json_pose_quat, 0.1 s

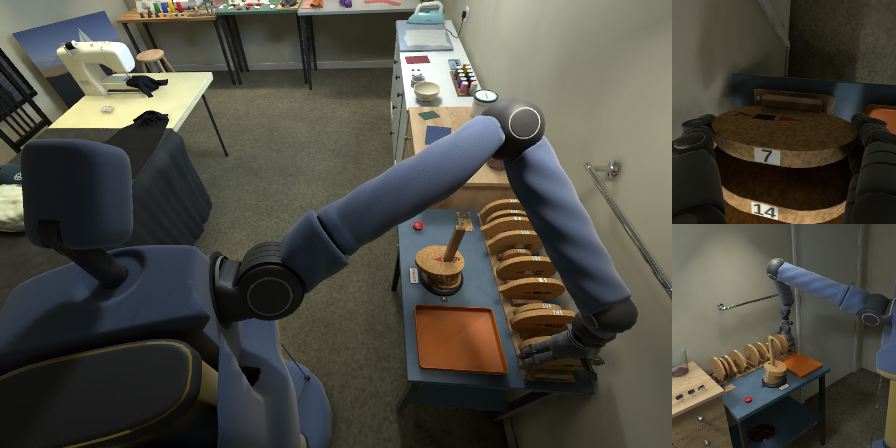R -139 -977 78, -5 -16 -99, 27 95 -17, 152, tips 0 -98 173, 15 97 174, -15 92 177. Base. Camera -281 -339 1060, 63 -9 -77, -20 -98 -5
{"arm": {"position": [-0.139, -0.977, 0.078], "rotation": [0.012, -0.136, -0.987, 0.084], "gripper": 0.152, "thumb": [0.000, -0.098, 0.173], "index": [0.015, 0.097, 0.174], "middle": [-0.015, 0.092, 0.177]}, "base": [0.000, 0.000, 0.000]}

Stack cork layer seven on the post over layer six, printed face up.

{"arm": {"position": [-0.138, -0.976, 0.083], "thumb": [0.000, -0.081, 0.180], "index": [0.015, 0.084, 0.180], "middle": [-0.015, 0.084, 0.180]}}
